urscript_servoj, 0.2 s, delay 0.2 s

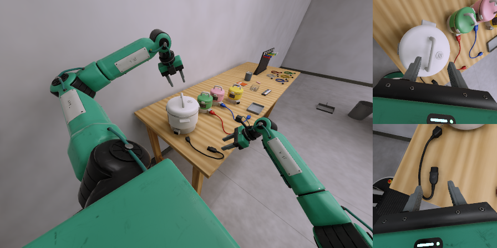R joints 62 -12 -63 59 -94 81 -62, 531 283 877, -38 54 -75, 83 56 -1, 55. L joints 55 98 -33 105 -87 88 72, 473 614 1122, 39 5 -92, 82 -48 32, 57. Torso joints 590. Camera 107 70 1389, 47 59 -66, 79 -62 0
servoj([1.0901, -0.2164, -1.1067, 1.0380, -1.6347, 1.4166, -1.0859]) # right
rq_move(128) # right
servoj([0.9586, 1.7066, -0.5828, 1.8281, -1.5136, 1.5302, 1.2526]) # left
rq_move(122) # left
set_torso([0.590])

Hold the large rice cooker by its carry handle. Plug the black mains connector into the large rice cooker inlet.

servoj([1.0057, -0.1876, -1.1372, 1.1612, -1.7601, 1.2899, -0.8868]) # right
rq_move(156) # right
servoj([0.9116, 1.6778, -0.6373, 1.8138, -1.5424, 1.4737, 1.2303]) # left
rq_move(155) # left
set_torso([0.589])
